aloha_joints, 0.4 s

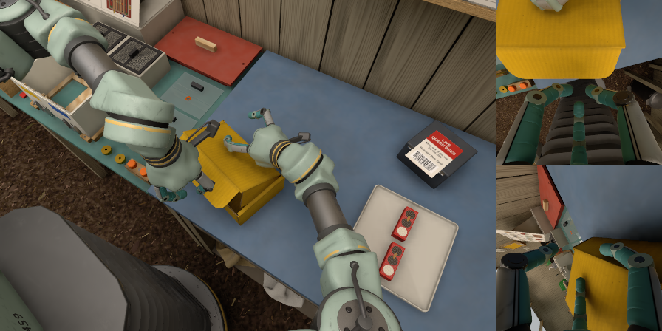R joints 80 30 -100 79 -52 33 -25, 606 8 900, 19 83 -52, -79 -19 -59, 73, tips 0 -44 147, 38 22 147, -38 25 147. L joints 99 11 -92 111 -119 104 -2, 407 -23 974, 7 -1 -100, 37 -93 3, 24, tips 0 20 147, 18 -10 147, -17 -10 146. Torso joints 346. Base. Camera 313 -292 1524, 32 34 -88, 65 -76 -5
[1.729, 0.199, -1.612, 1.937, -2.076, 1.823, -0.028, 0.17, 0.000, 0.020, 0.147, 0.018, -0.010, 0.147, -0.017, -0.010, 0.146, 1.394, 0.529, -1.740, 1.387, -0.911, 0.570, -0.438, 0.51, 0.000, -0.044, 0.147, 0.038, 0.022, 0.147, -0.038, 0.025, 0.147, 0.346, 0.000, 0.000, 0.000]

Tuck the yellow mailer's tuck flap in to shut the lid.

[1.690, 0.189, -1.647, 1.893, -2.108, 1.789, -0.045, 0.17, 0.000, 0.020, 0.147, 0.018, -0.010, 0.147, -0.017, -0.010, 0.147, 1.392, 0.529, -1.739, 1.386, -0.910, 0.574, -0.441, 0.50, 0.000, -0.044, 0.146, 0.038, 0.023, 0.147, -0.036, 0.025, 0.146, 0.346, 0.000, 0.000, 0.000]
